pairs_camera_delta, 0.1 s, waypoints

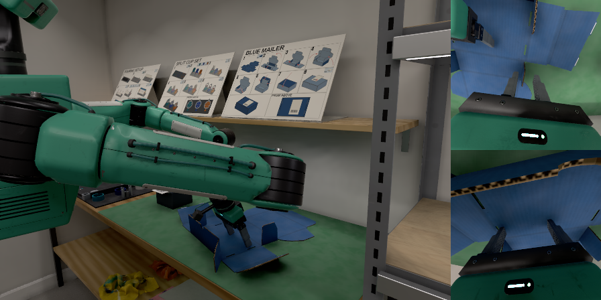R 43 279 964, 34 87 36, -52 -14 84, 89. L 1 166 1100, 4 98 17, -50 -13 85, 32. Base. Camera 473, -3 -98 -19

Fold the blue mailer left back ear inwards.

R: position x=+0 y=+10 z=+0 rotation rx=-1.0 ry=-0.2 rz=+0.9 grip=+1 | L: position x=+25 y=-2 z=+12 rotation rx=+0.9 ry=+0.0 rz=+0.1 | base forward=+0 left=-1 turn_left=+0.0
